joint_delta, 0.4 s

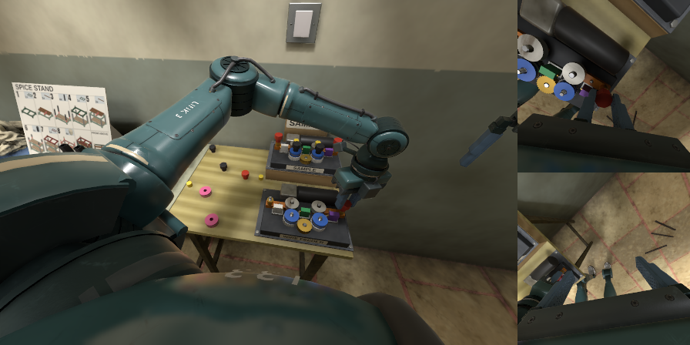R joints 105 31 -88 71 -81 104 -138, 547 -195 263, 0 0 -100, 0 -100 0, 110. L joints 100 14 -107 88 100 -76 118, 464 17 92, 0 0 -100, 72 -69 0, 28. Torso joints 347. Base. Camera 97 47 479, 59 42 -69, 58 -81 0

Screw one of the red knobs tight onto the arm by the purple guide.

R500500500501500500501500 L498502502502498498474494 B500500500
